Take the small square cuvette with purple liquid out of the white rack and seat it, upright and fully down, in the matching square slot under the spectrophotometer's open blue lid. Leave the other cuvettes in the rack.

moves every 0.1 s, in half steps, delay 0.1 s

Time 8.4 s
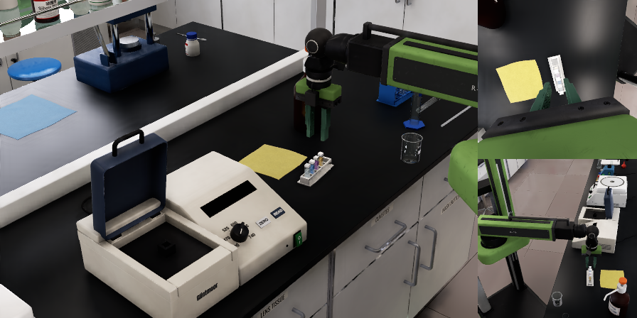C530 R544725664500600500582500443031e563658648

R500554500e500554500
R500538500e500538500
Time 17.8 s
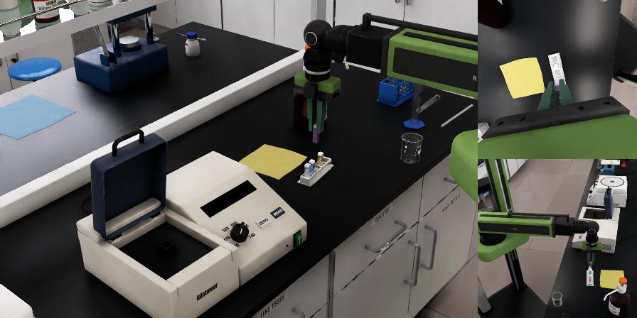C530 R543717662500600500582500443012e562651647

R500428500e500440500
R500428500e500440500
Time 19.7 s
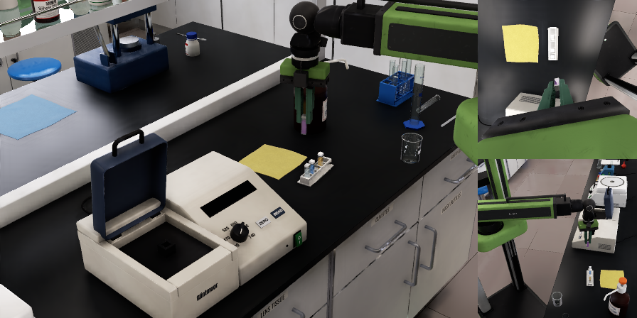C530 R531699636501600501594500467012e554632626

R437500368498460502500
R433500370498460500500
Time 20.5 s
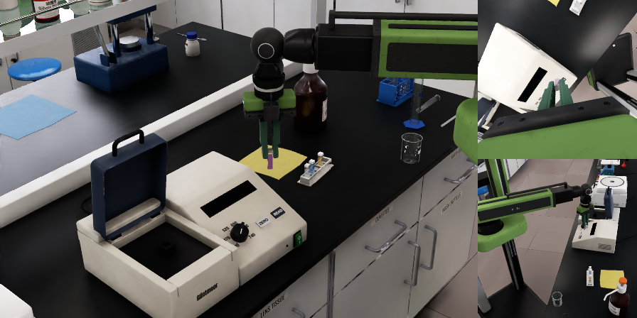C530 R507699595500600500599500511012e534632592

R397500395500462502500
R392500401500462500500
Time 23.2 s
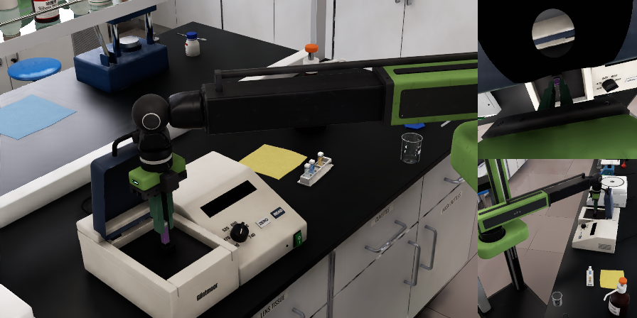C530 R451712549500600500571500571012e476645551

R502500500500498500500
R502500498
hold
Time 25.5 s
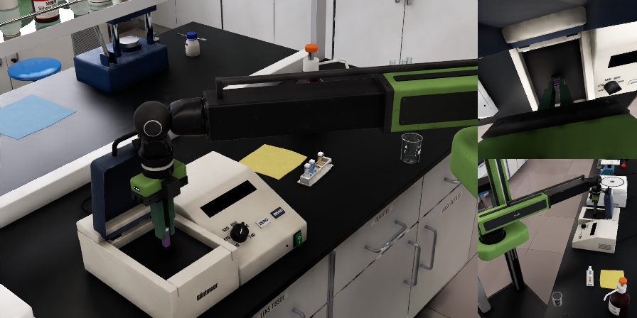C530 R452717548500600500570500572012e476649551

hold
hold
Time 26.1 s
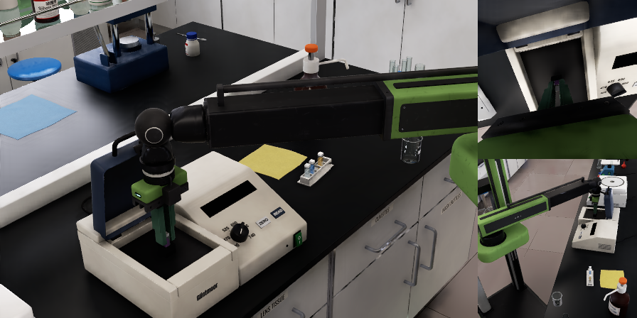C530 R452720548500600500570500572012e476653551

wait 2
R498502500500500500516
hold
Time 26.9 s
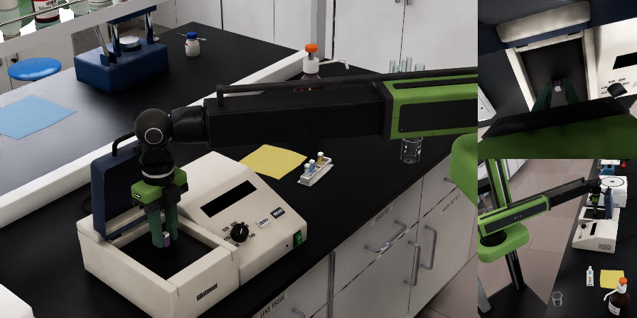C530 R452720548500600500570500572028e477653551

hold
R500492502e500494500
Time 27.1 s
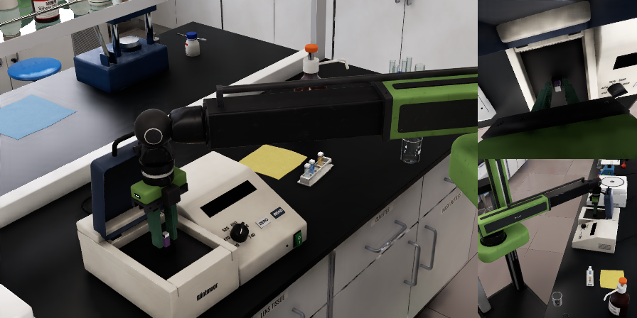C530 R451720548500600500570500572028e477653551

R500480502e500480500
R500462502e500464500
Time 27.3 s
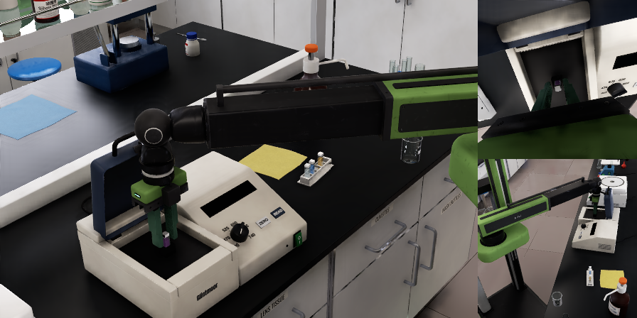C530 R451719548500600500570500572028e477653551

R500442500e500450500
R500428500e500442500
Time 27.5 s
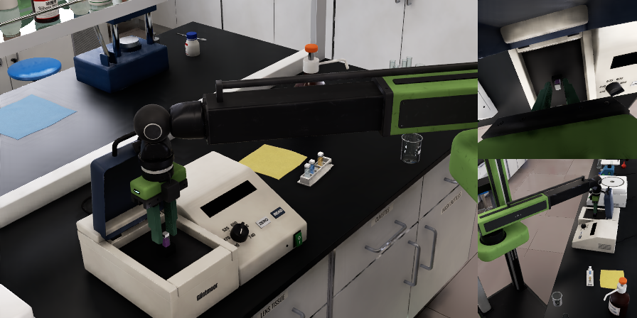C530 R451716548500600500570500572028e476650551

R500426500e500440500
R500428500e500440500
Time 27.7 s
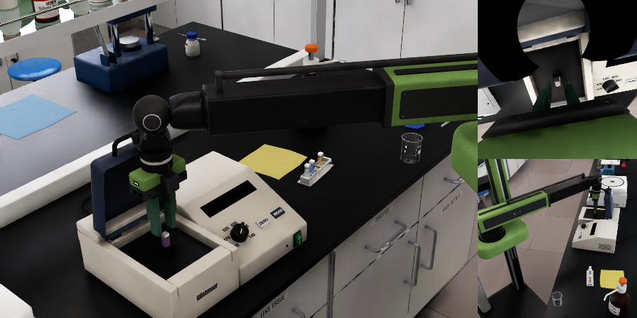C530 R451711548500600500570500572028e476646551

R500428500e500440500
R500428500e500442500
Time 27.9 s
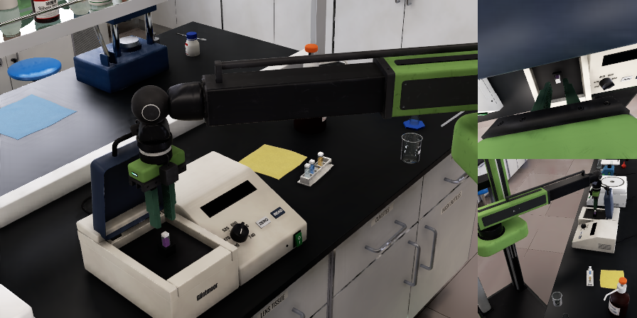C530 R451706548500600500570500572028e476641551

R500430500e500442500
R500440500e500442500
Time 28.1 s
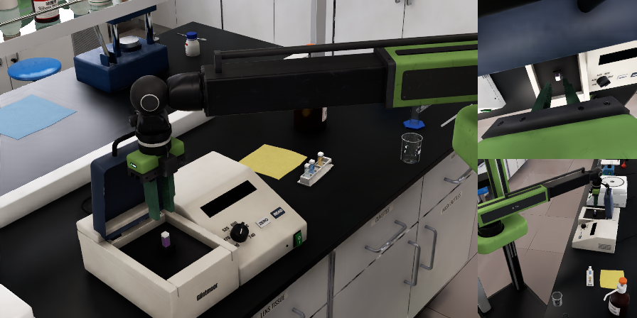C530 R451701548500600500570500572028e476636551

R500456500e500458500
hold
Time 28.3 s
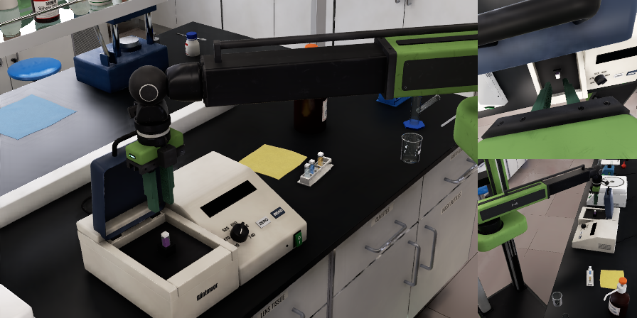C530 R451697548500600500570500572028e476631551

hold
hold
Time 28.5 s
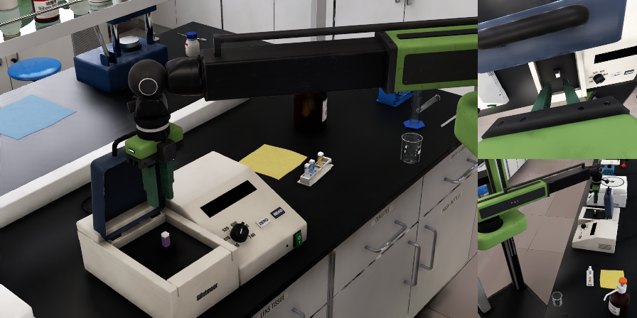C530 R451695548500600500570500572028e476628551

hold
hold
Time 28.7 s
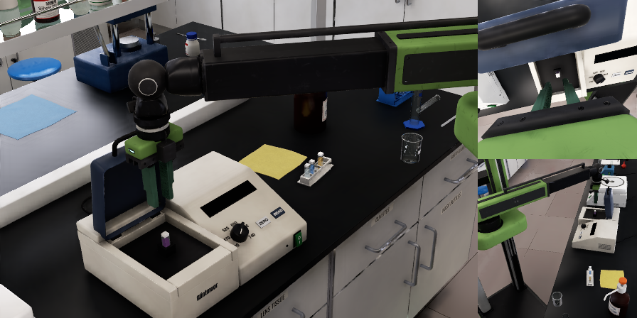C530 R451695548500600500570500572028e476628551

hold
hold
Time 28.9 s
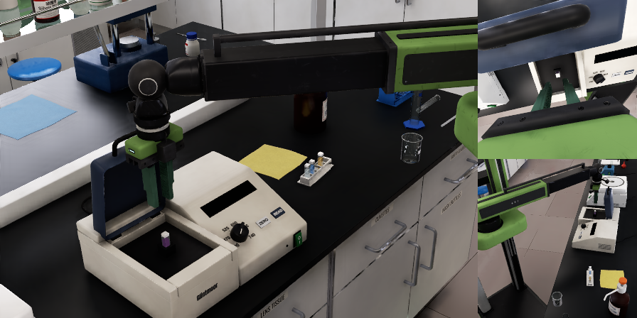C530 R451695548500600500570500572028e476628551

hold
hold
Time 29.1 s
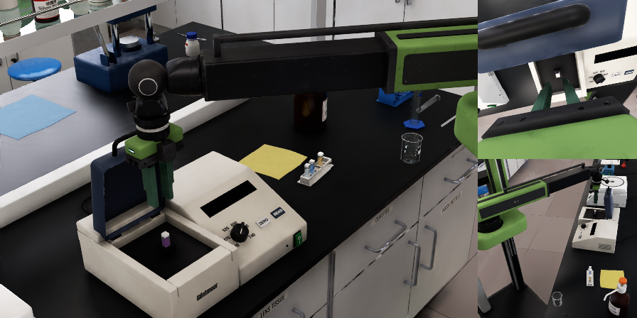C530 R451695548500600500570500572028e476628551

hold
hold
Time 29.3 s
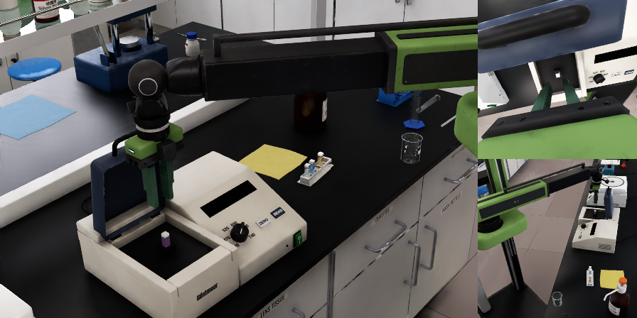C530 R451695548500600500570500572028e476628551

done
